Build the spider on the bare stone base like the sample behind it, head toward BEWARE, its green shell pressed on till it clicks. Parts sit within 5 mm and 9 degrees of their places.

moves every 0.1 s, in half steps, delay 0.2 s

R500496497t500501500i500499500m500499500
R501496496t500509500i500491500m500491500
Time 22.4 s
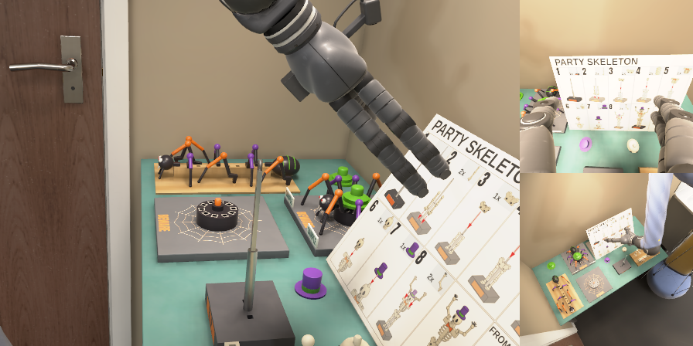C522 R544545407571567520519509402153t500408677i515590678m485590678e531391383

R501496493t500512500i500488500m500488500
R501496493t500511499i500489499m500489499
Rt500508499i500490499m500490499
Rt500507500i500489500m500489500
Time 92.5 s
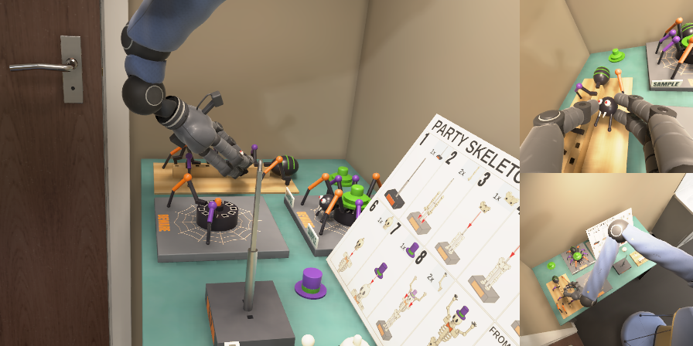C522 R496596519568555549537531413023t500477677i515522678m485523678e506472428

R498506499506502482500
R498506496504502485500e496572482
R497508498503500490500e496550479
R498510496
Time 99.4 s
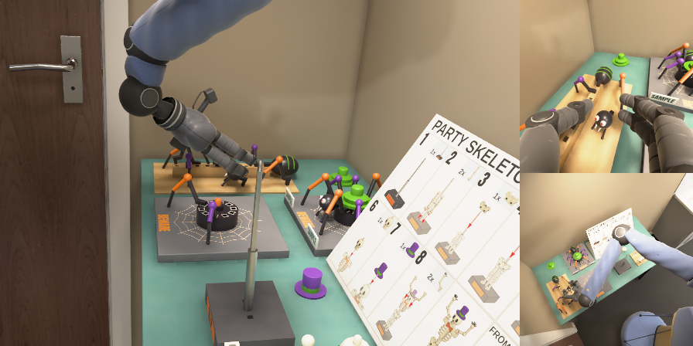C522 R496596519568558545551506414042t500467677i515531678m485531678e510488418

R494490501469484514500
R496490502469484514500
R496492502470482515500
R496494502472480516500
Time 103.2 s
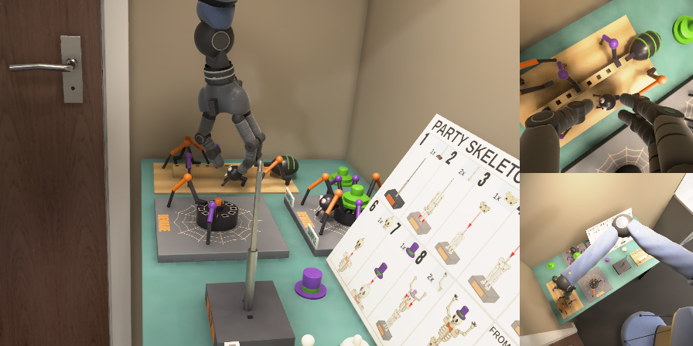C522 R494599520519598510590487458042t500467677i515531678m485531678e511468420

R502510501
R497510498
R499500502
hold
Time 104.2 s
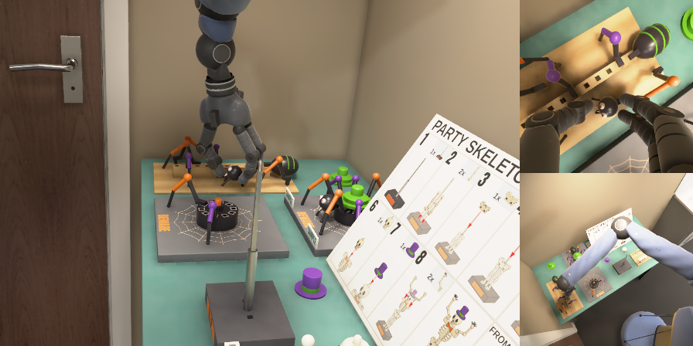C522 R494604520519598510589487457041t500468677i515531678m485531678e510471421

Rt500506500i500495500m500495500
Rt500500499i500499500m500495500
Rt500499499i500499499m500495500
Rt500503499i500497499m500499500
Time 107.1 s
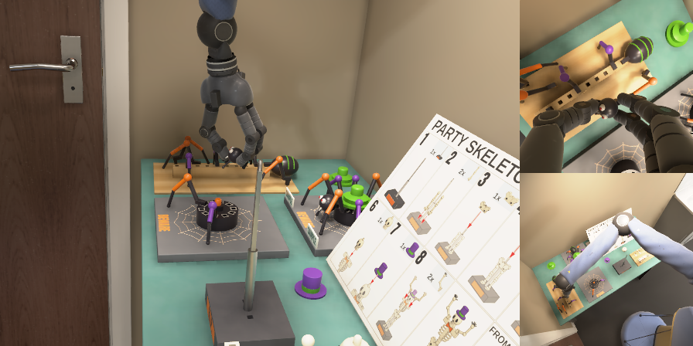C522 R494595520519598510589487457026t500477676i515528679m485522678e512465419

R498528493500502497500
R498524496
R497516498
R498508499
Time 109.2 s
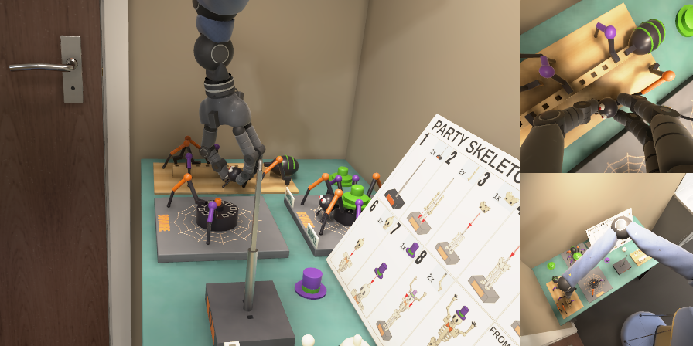C522 R495604519521597508588484456027t500476677i515528679m485522678e510471421

Rt500496500i500504500m500504500
Rt500492500i500506500m500507500
Ri500503499
Rt500496500i500500499
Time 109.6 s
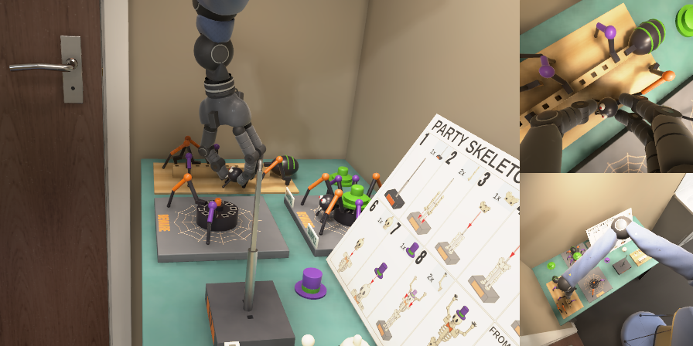C522 R495604519521597508588484456034t500472677i515531679m485526678e510471421

hold
hold
Rm500501500
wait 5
R496494499
R494490498501502498500
R494488498505506497500
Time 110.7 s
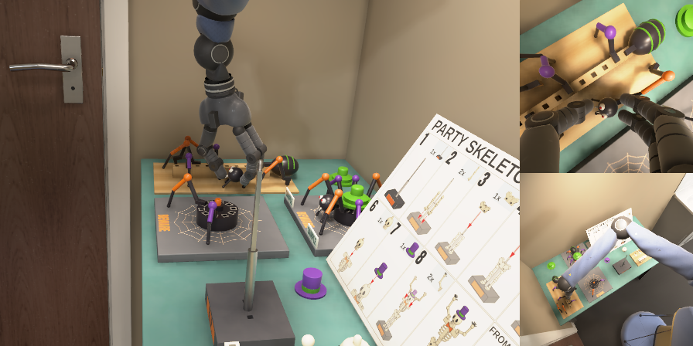C522 R495604519521597508588484456043t500467677i515532678m485532678e510471421

R494490498509510495500
R495492496514514495500
R495492496516516495500
R495494496519520492500
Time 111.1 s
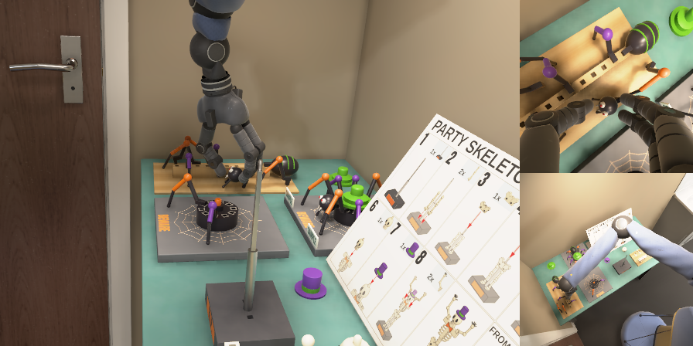C522 R494603518524596511586484452043t500467677i515532678m485532678e511471419

R492496497522522492500
R492498497522518492500
R495500496521516493500
R497500498516514495500
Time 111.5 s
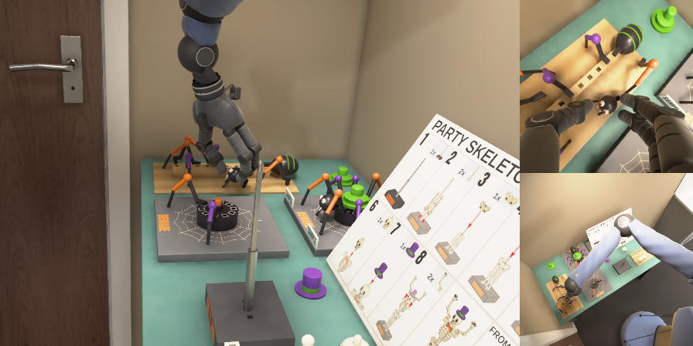C522 R494602518531593521577488438043t500467677i515532678m485532678e514473415

R497500498514512495500
R497500500512510497500
R497502500510508497500
R498504499
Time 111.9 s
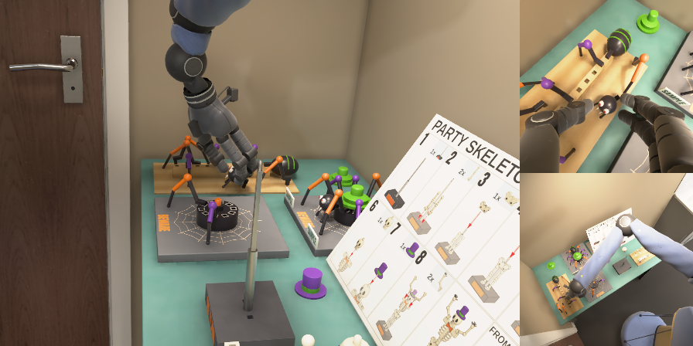C522 R494602517538588529569494428043t500467677i515532678m485532678e515476412

R500504500503502500500
hold
hold
R497496500
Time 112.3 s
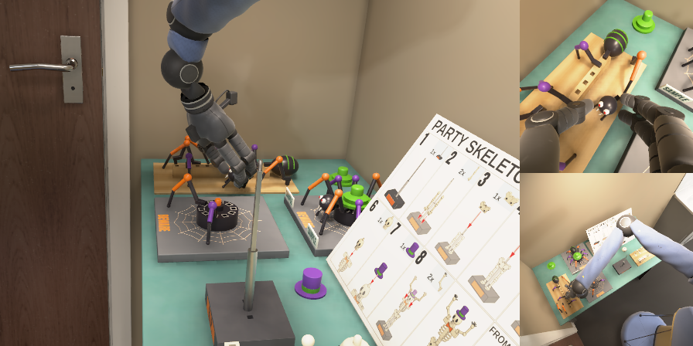C522 R494604518540586531566497425043t500467677i515532678m485532678e515478410

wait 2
Rt500505500i500494500m500496500
hold
Rt500505500i500494500m500496500
Rt500505500i500494500m500496500
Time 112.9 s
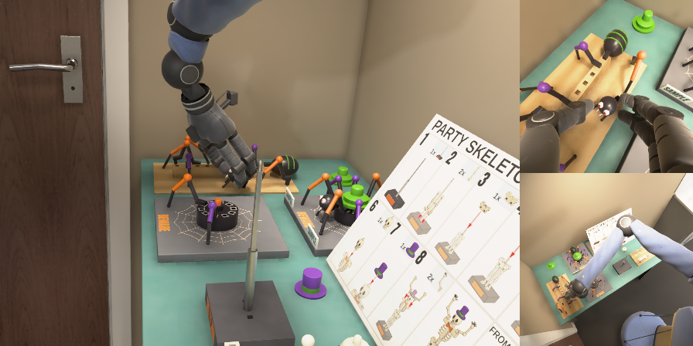C522 R494604518540586532566497425038t500469677i515530678m485530678e515478410

Rt500505500i500494500m500496500
Rt500505500i500494500m500496500
Rt500501500i500499500m500496501
Rm500496500
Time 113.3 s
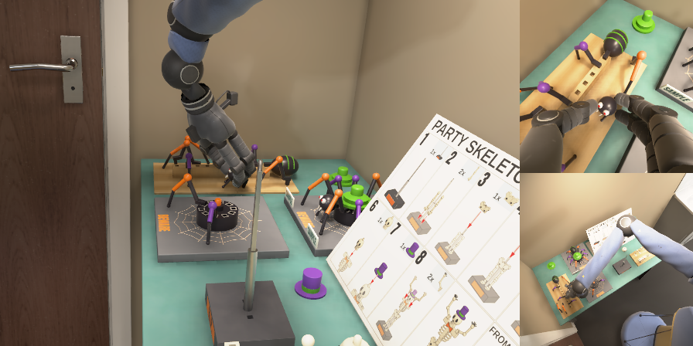C522 R494604518540586532566497425027t500475677i515523679m485525678e516478410

Rm500495500
Rm500494499
Rt500502499i500498499m500499500
Rt500506498i500495498m500498499
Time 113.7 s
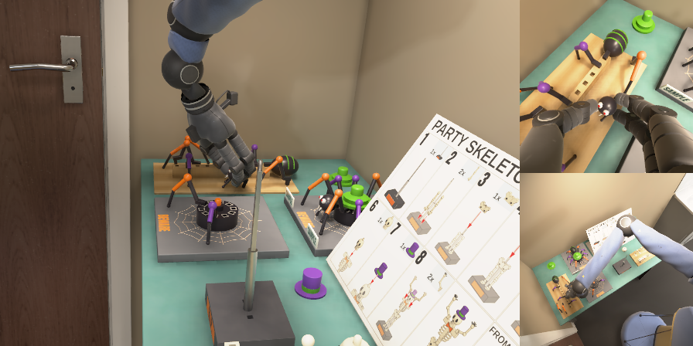C522 R494604518540586532566497425025t500475677i515523679m485521678e516478410

Rt500508497i500494498m500497498
hold
Rm500496499
hold
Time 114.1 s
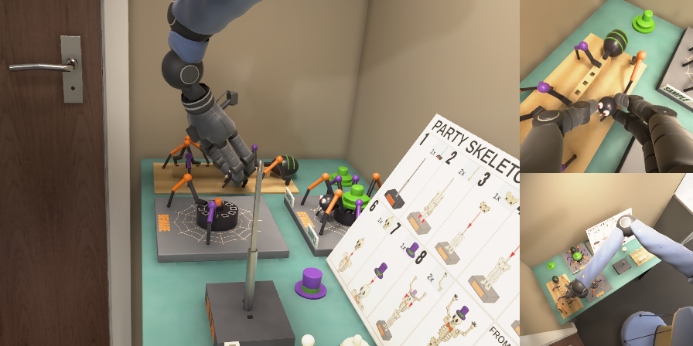C522 R494604518540586532566497425023t500476676i515522678m485521678e516478410

hold
R497494500t500506499
R497488500
R497484500
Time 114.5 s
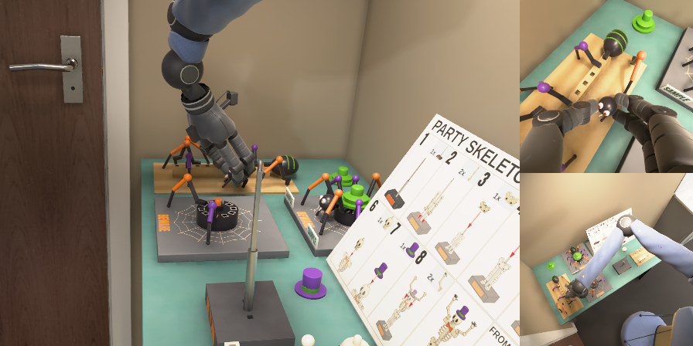C522 R494604518540586532566497425023t500476676i515522678m485521678e516478410

R498480499
R498476499
R498472499
R496472499e502482501
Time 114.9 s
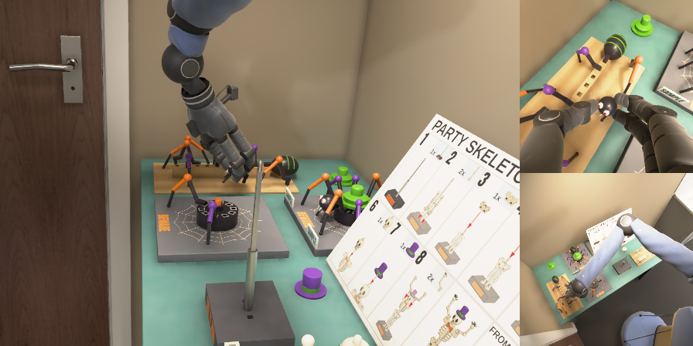C522 R494600518540586532566497425023t500476677i515522678m485521678e516476410

R497472500
R497478500
R498484499
hold
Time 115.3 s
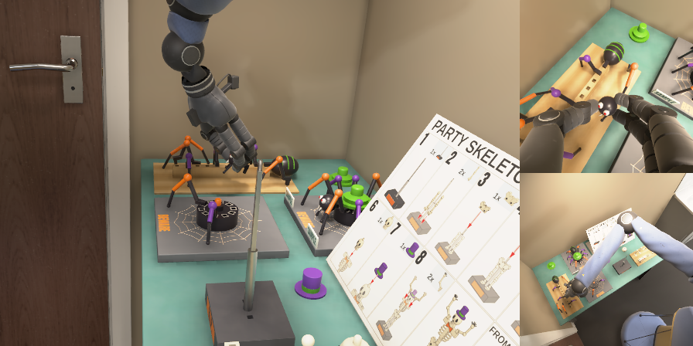C522 R494595518540586532566497425023t500476677i515522678m485521678e516472410

hold
hold
hold
R497488500
R496474499
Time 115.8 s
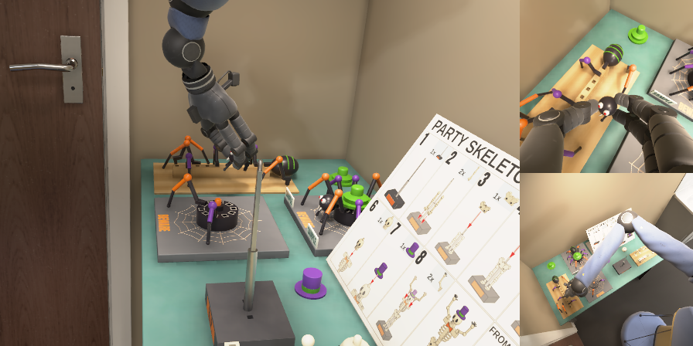C522 R494594518540586532566497425023t500476677i515522678m485521678e516471410

R495458493
R491446485500498497500
R485442468499494494500
R478446450499490494500m500495498
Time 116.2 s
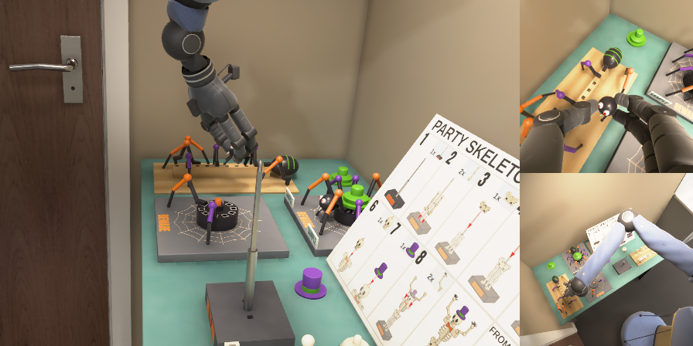C522 R494589517540586532566497425023t500476677i515522678m485521678e517468409

R470456431502488491500t500507497i500494498m500494498
R462466415501486488500t500508497i500493498
R460472408500486487500t500509497m500493498e516480464
R461478406498486486500i500492498e511482466
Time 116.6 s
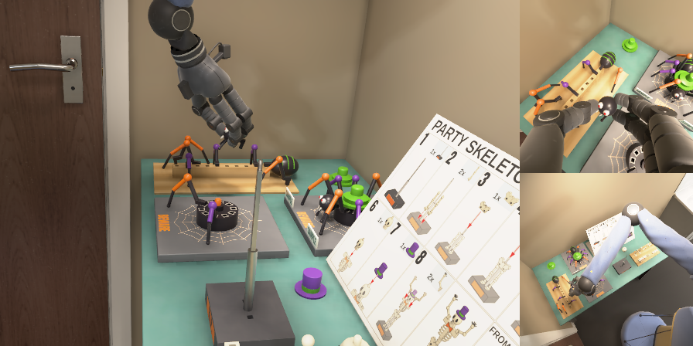C522 R490578507541584535571494430023t500476677i515522678m485521678e520461402

R460478408498486486500e508484473
R461482411500486487500e501456493
R466498417500486487500e497464500
R470508428499488489500
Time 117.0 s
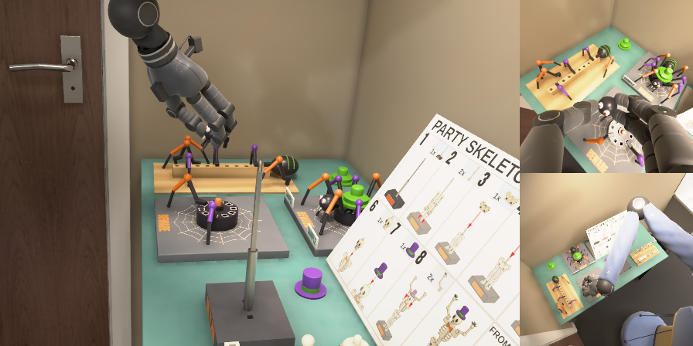C522 R482572486545579541578487439022t500477676i515522678m485521678e523457395

R474528442499490489500
R480550457499492489500
R487560475499494492500
R491562488498494493500e502554497
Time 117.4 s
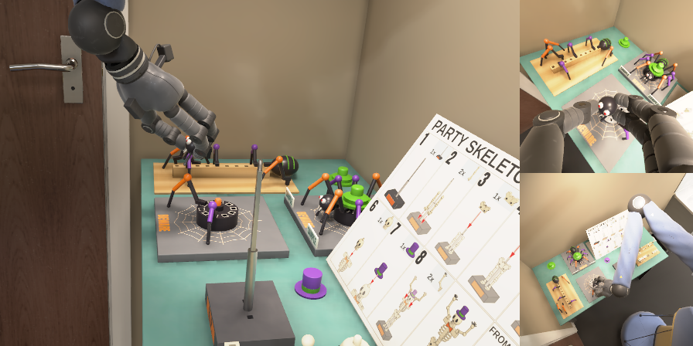C522 R476575470547575546582481447022t500477676i515522678m485521678e522455396

R492554494499496494500e505550491
R492542497e511554470
R494528498e512542461
R496522499
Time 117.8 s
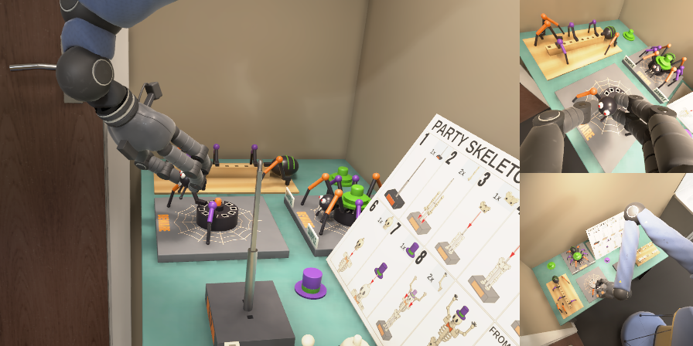C522 R475588467549573548583476451022t500477676i515522678m485521678e521466399

R494512498
R493508499
R493504499
R493502499
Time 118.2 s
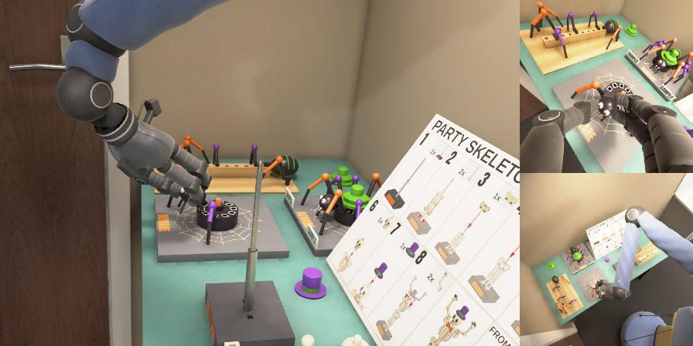C522 R475594467550573548583475450022t500477676i515522678m485521678e522473396

hold
hold
R496496499
hold
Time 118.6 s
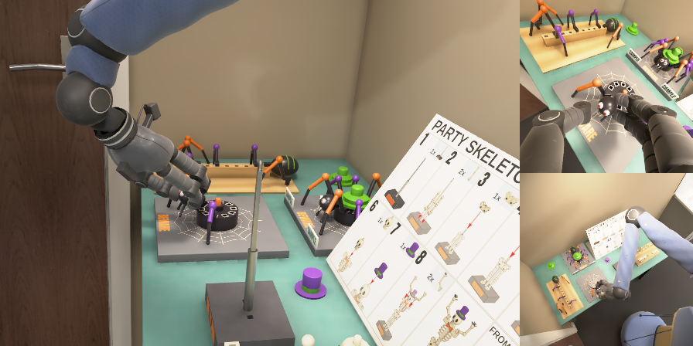C522 R475596467550573548583476450022t500477676i515522678m485521678e522474395

hold
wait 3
R493496499
R491496498
hold
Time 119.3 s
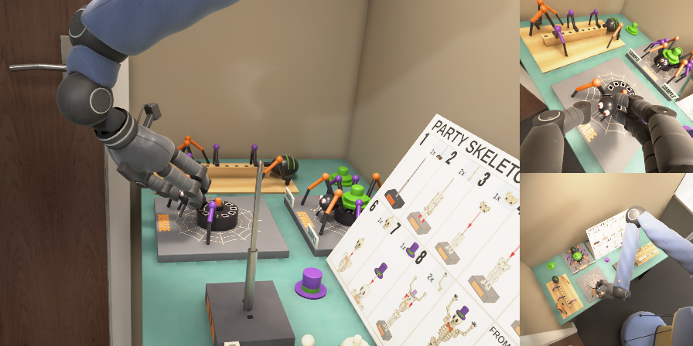C522 R475596467549573548583476451022t500477676i515522678m485521678e522474395

hold
R494496501
hold
hold
